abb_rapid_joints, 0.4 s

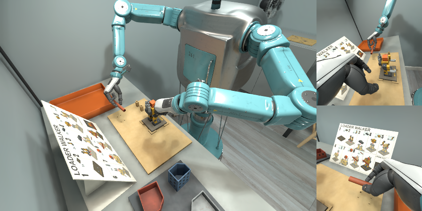R joints 113 37 -146 100 162 13 -7, 553 -149 921, 1 55 -84, 100 4 4, 3, tips 15 33 124, 16 58 125, 6 45 62. L joints 73 53 -69 106 99 -58 1, 451 133 1002, -28 -24 -93, -63 78 -2, 24, tips 15 -20 124, 15 -74 125, 7 -44 74. Torso joints 324. Base. Camera 736 489 1465, -42 -61 -67, -80 60 -4
T_ROB_R: MoveAbsJ [113.3,36.9,-146.5,100.3,161.8,13.1,-7.0], vmax, fine, tool0;
T_ROB_R: g_MoveTo 3.1;
T_ROB_R: Set_thumb [14.6,33.3,124.0];
T_ROB_R: Set_index [16.3,57.8,125.2];
T_ROB_R: Set_middle [6.4,44.9,62.5];
T_ROB_L: MoveAbsJ [73.5,53.2,-69.0,106.5,98.8,-58.0,1.0], vmax, fine, tool0;
T_ROB_L: g_MoveTo 24.4;
T_ROB_L: Set_thumb [14.8,-19.5,124.1];
T_ROB_L: Set_index [15.1,-74.3,125.4];
T_ROB_L: Set_middle [6.7,-43.6,74.0];
Set_torso [324.0];
Set_base [0.0,0.0,0.0];

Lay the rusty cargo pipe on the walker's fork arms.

T_ROB_R: MoveAbsJ [102.6,55.4,-132.2,117.6,138.0,26.3,-13.0], vmax, fine, tool0;
T_ROB_R: g_MoveTo 0.0;
T_ROB_R: Set_thumb [16.0,42.7,121.4];
T_ROB_R: Set_index [17.7,47.9,121.9];
T_ROB_R: Set_middle [6.4,44.9,62.3];
T_ROB_L: MoveAbsJ [69.7,64.6,-70.5,110.4,94.8,-47.8,14.1], vmax, fine, tool0;
T_ROB_L: g_MoveTo 24.6;
T_ROB_L: Set_thumb [14.9,-19.1,124.1];
T_ROB_L: Set_index [15.2,-74.4,125.4];
T_ROB_L: Set_middle [6.6,-43.8,73.5];
Set_base [0.0,-0.1,0.0];
